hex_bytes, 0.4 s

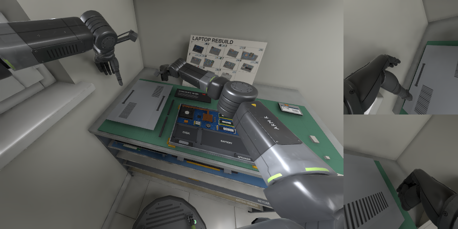R -47 408 671, -15 94 31, -41 -34 85, 0, tips 21 44 80, 18 48 125, 6 43 74, -10 41 66, -23 39 60. L -249 286 481, 0 100 0, 59 0 -81, 96, tips 15 12 123, 21 -106 124, 4 -106 125, -13 -107 122, -28 -104 102. Base. Head -11 41. Camera 459, 2 75 67, 100 -2 0

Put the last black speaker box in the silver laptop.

80B7928E4800800800FFF800800800800800800800800800800800800800800800800800800800800800000800800800800800800800800800800800800800800800800800800800800
